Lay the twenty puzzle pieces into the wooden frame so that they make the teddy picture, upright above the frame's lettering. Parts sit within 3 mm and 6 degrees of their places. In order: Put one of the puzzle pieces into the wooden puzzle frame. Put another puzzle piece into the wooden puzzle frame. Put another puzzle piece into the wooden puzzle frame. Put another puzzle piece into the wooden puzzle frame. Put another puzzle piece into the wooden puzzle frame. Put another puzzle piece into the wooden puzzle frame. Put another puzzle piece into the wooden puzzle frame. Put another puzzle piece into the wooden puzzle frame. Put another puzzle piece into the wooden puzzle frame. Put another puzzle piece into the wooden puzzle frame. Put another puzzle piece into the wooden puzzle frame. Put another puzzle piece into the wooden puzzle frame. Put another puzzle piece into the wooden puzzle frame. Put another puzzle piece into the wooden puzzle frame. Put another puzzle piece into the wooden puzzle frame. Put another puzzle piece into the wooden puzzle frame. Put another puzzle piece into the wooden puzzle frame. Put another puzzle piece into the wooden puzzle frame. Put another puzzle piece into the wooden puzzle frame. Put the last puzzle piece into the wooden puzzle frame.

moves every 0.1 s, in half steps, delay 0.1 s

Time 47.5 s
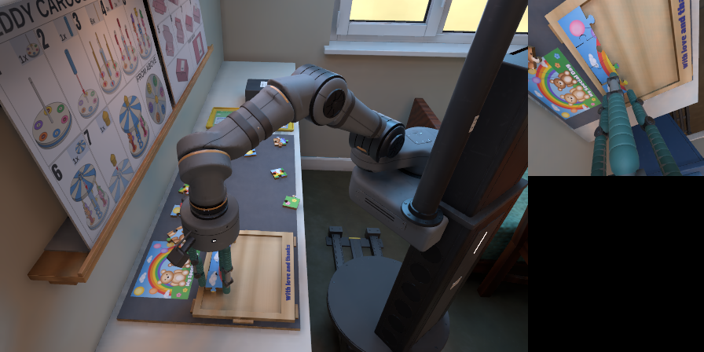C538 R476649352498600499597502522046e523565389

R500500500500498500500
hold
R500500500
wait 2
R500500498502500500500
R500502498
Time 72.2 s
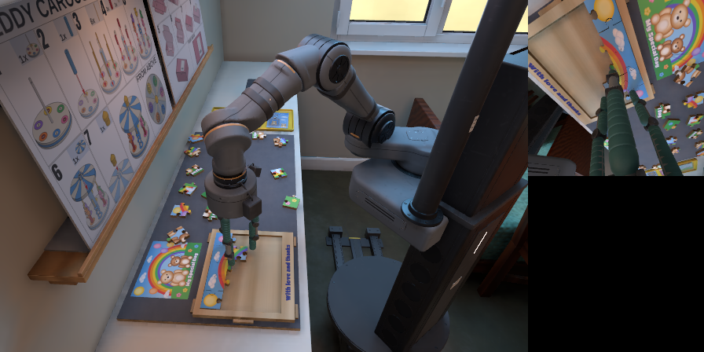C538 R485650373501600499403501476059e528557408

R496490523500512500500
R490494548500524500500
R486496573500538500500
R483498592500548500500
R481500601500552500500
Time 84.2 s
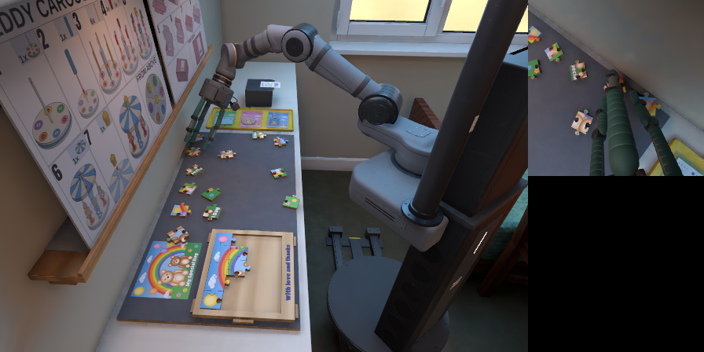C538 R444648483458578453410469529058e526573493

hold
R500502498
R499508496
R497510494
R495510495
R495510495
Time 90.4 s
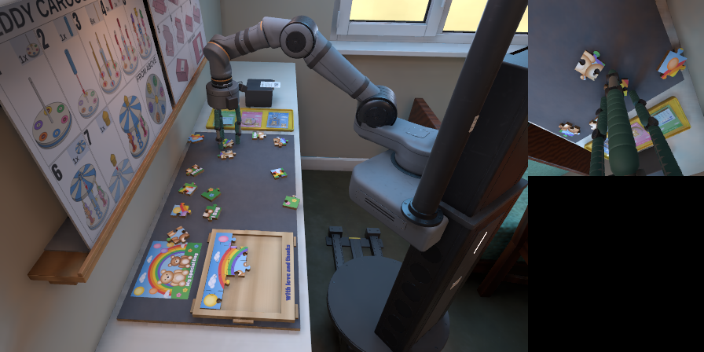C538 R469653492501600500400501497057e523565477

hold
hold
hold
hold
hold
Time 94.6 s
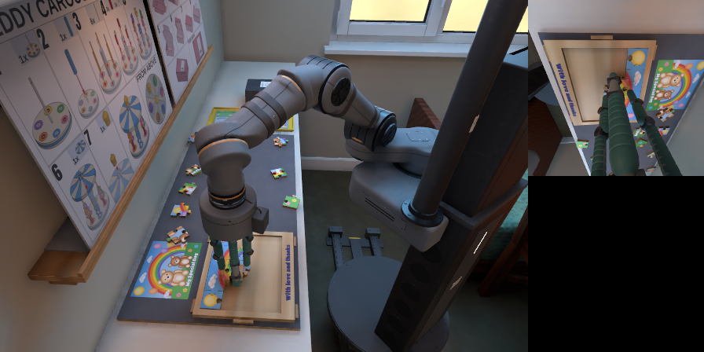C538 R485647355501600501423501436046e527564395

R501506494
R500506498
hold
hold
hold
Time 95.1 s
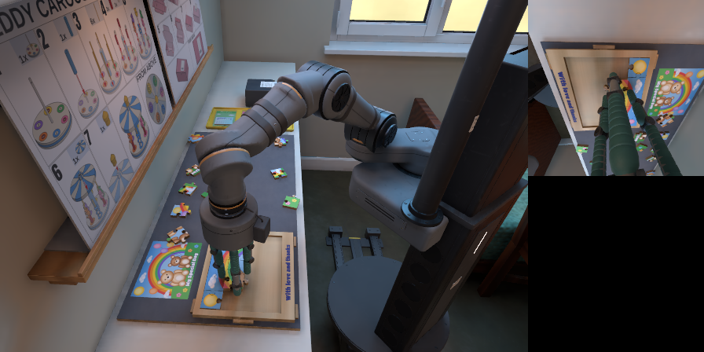C538 R486649353501600500424500435046e526565394

R500502500
R500504500500500502500
hold
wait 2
R500502500
R500506500
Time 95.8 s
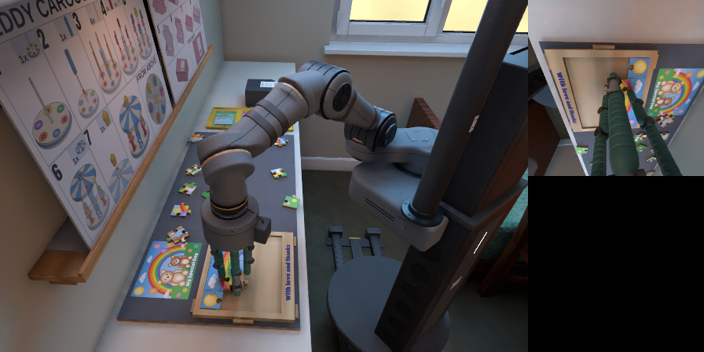C538 R486649353500600500424500435046e527565394

hold
hold
hold
R500502500
R500504500500500500510
R500502500500500500509
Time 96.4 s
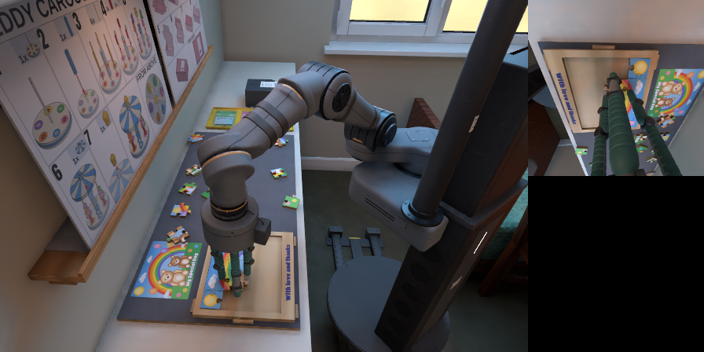C538 R486650353500600500424500435046e527565394

hold
hold
hold
hold
R500496500500500500472
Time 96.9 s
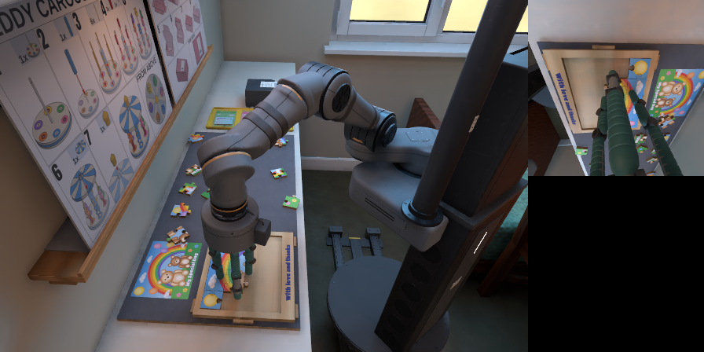C538 R486650353500600500424500435055e526565394

R498492502
R498490511500502500500
R494490525498506500500
R487492555496514499500
R482494582492520499500
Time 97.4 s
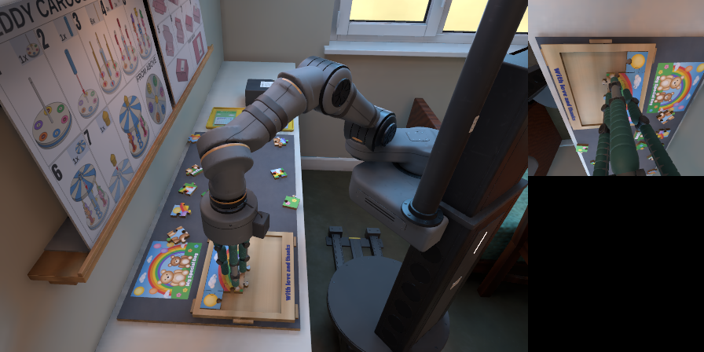C538 R485648357499600499422499438027e527564396

R477496601490524500500
R476498612490526500500
R475498616490526500500
R473498616490526500500
R473496616490528500500
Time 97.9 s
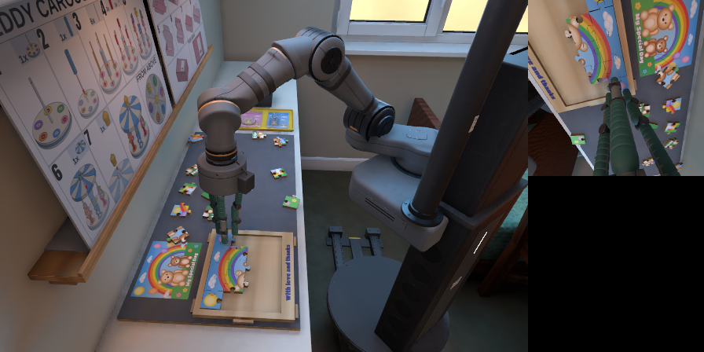C538 R477648386498599490409494458027e527557420

R473498616490528502500
R473498616490528502500
R473498616490526502500
R471498616490526504500
R471498616491528506500
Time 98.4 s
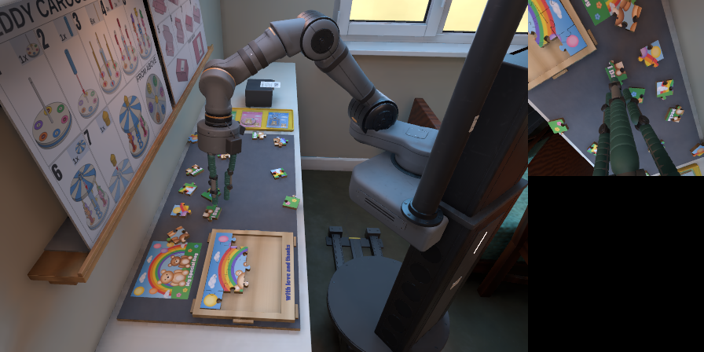C538 R470647418493598481402490483027e528554443

R473498616490528504500
R473498616490528504500
R471498616493528505500
R471498618493528507500
R471498616493528507500
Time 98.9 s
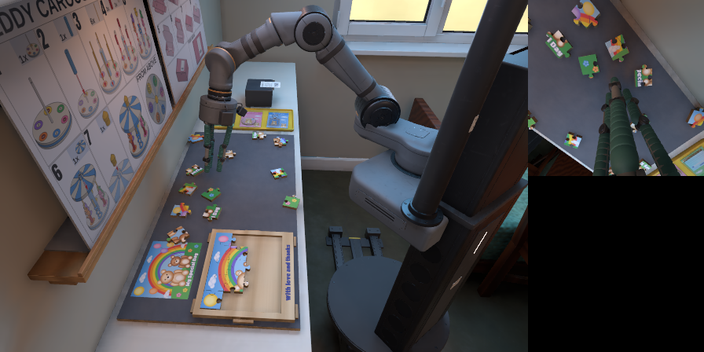C538 R462646449483596476402485511027e529556463

R471500618493528507500
R471500616493526507500
R469498617493528509500
R471498616493528509500
R472500610493526509500
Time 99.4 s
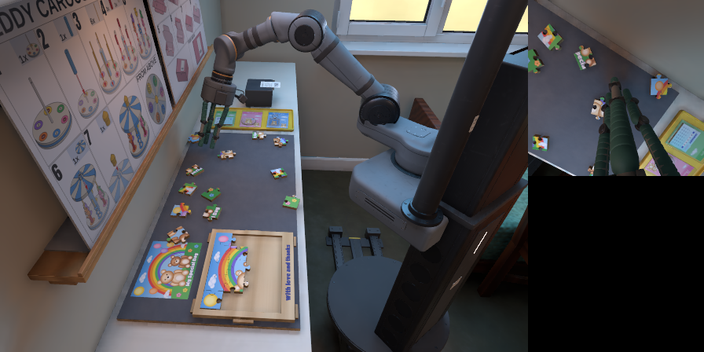C538 R453646482470592475409481537027e529562481

R476504597495522509500
R481508578497518507500
R487510553499514504500
R491514530501508504500
R494512513
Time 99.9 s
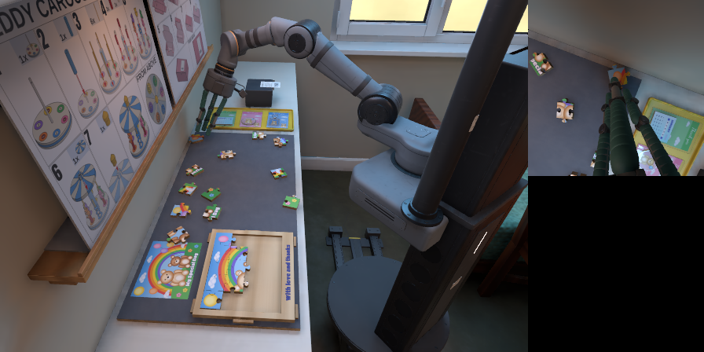C538 R448648503462589477418478553027e528570493

R499506504
hold
R500502498
hold
hold
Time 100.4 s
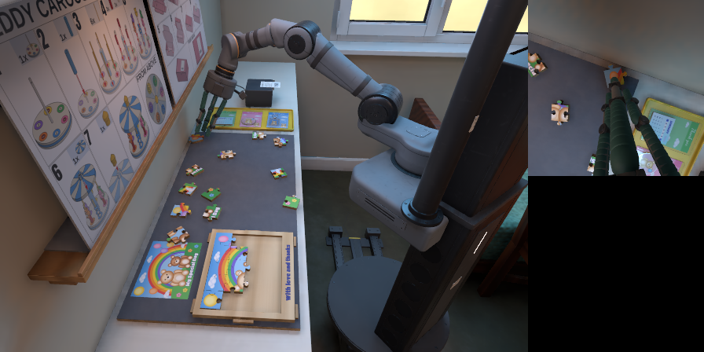C538 R448649504461589478418477553027e528571494

R498502498500502500500
R498506498
R495510497
R495510497
R496508499
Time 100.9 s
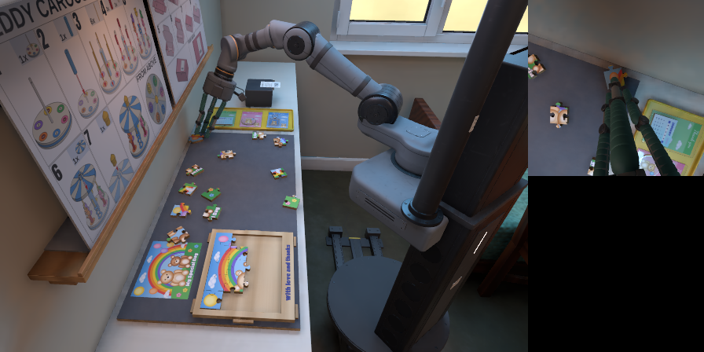C538 R447651503461589478419477554027e527572494

R498506498500500500482
R498506500
hold
R500502500
hold
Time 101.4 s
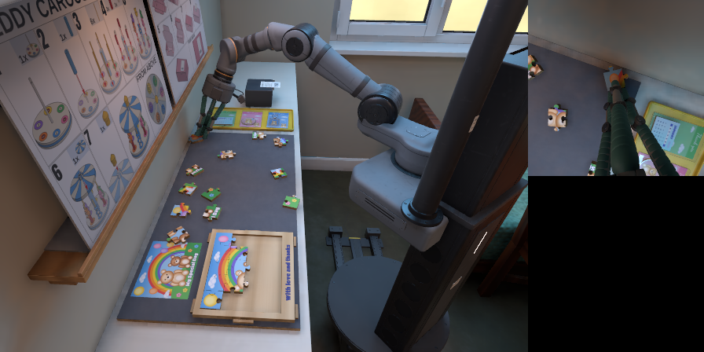C538 R446652503461589478419477554014e527573494

R500500500
hold
R500500500500500500490
hold
hold
hold
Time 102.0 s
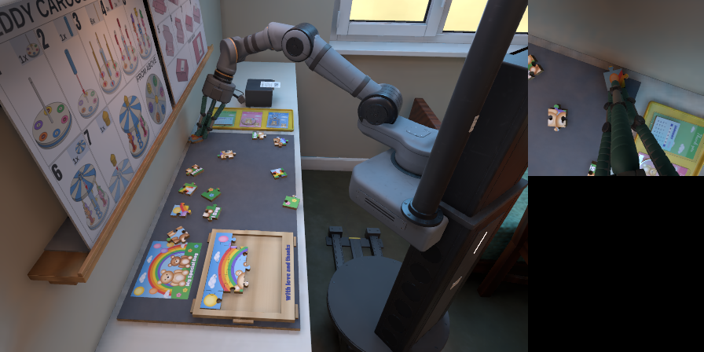C538 R446653503461589478419477554013e527573494

R512498498
R525498494
R541498491
R553500489
R562500485
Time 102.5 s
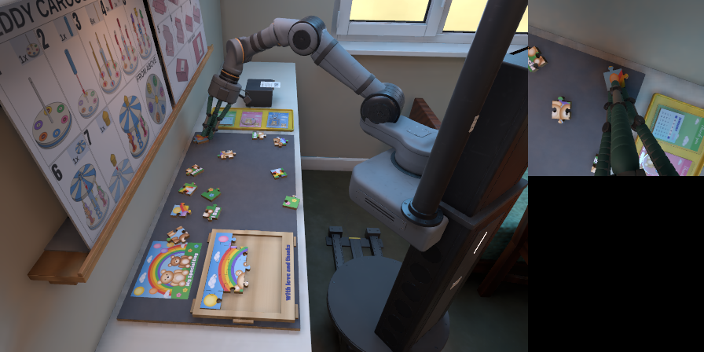C538 R453652502460589478419477554013e531568493

R568498482
R566498483
R558500486
R545502490
R531502493
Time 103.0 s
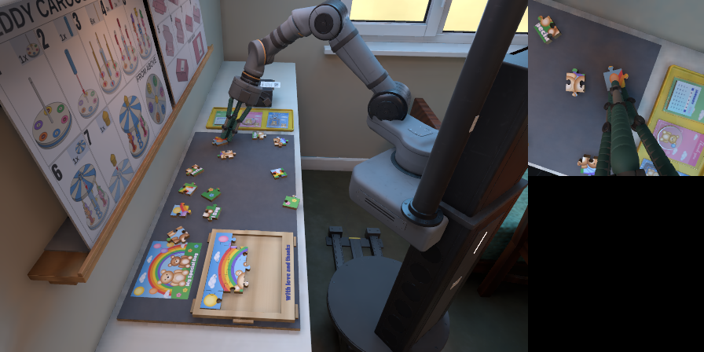C538 R470652498460589478419477554013e544557492

R517500495
R508500499500500500514
hold
hold
hold
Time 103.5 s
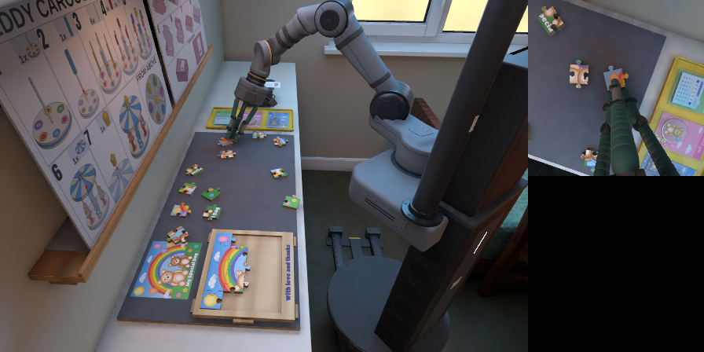C538 R473652497460589478419477554025e548555492

hold
hold
R500488500
R500476500
R500470500
R500474498500502498532
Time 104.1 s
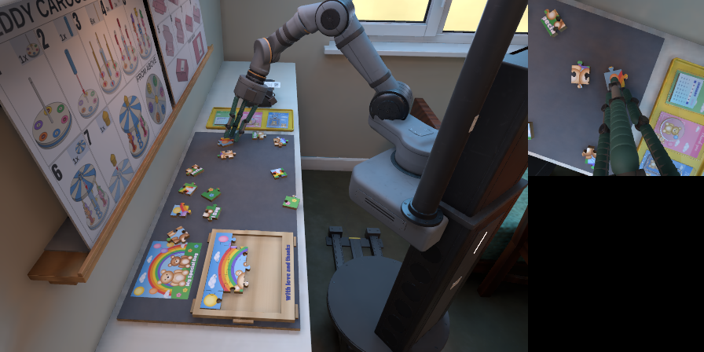C538 R473650497460589478419477554027e548554492

R498484498503504493500
R494492499506508489500
R491498497509514482500
R489504498510520476500
R487506496512524474500
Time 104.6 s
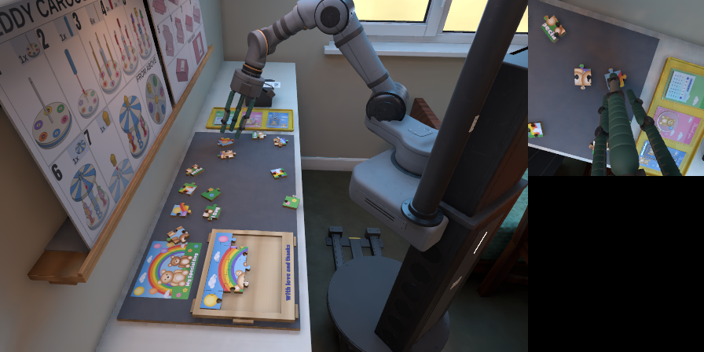C538 R472646497466593484421481558049e546552487

R487506496511524472500
R487506496509522472500
R487508496507522472500
R489510496506520477500
R491512497505516481500
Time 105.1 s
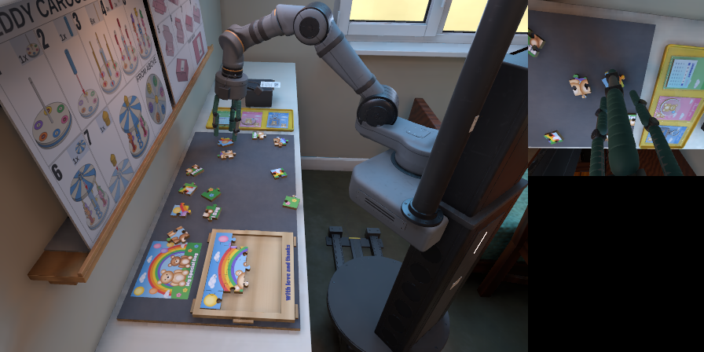C538 R469647496489599497432495573059e531558480

R496514499504510487500
R496514499501506492500
R498510498
R500506500
R500502500
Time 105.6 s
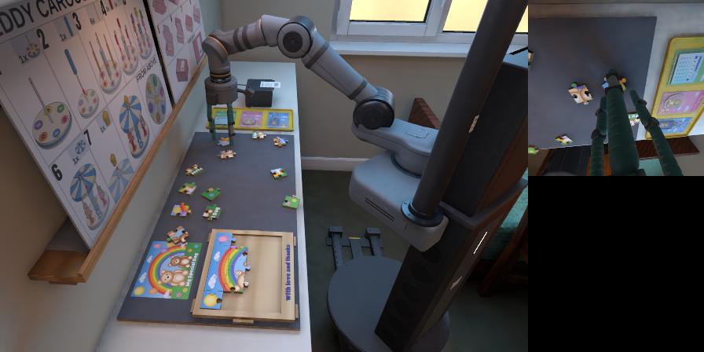C538 R467650495500600500439501579059e522565478

hold
hold
hold
R500504500
R500510500
R500510500
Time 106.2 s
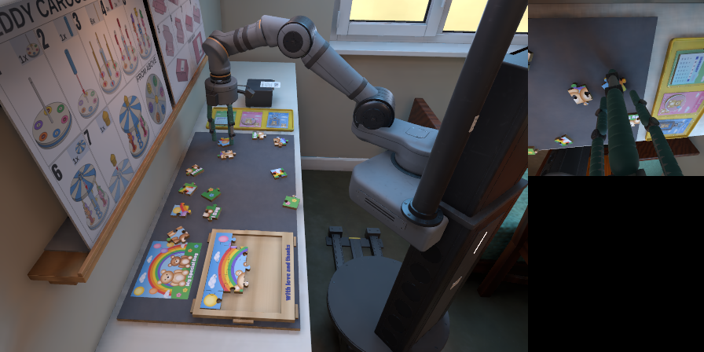C538 R467651495500600500438500579059e522565478

R500508500
hold
hold
hold
R500500500500500500482
hold
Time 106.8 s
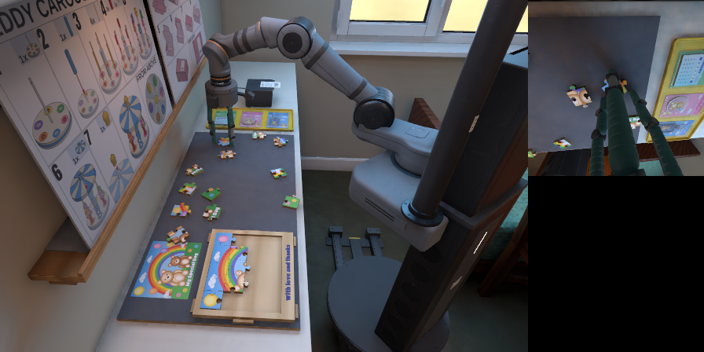C538 R467653495500600500438500579059e522565478

hold
hold
hold
hold
hold
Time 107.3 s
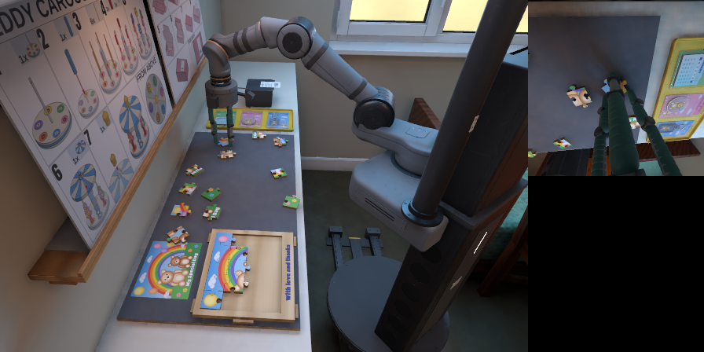C538 R467653495500600500439500579047e522565478

R500500500500500500490
R500496500
R500490500
R500484500
R500480500
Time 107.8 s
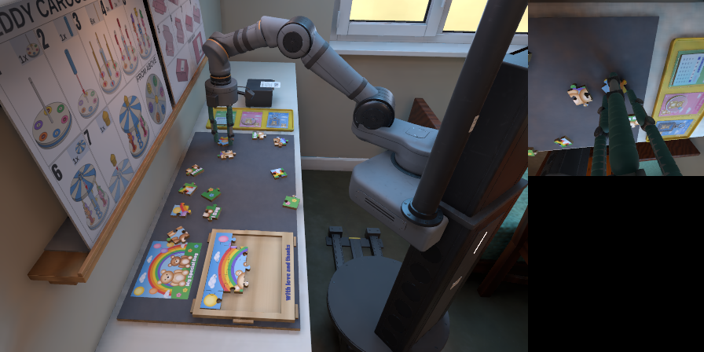C538 R467651495500600500439500579046e522565478

R500484500
hold
hold
hold
R502496489
R504494473500502500500
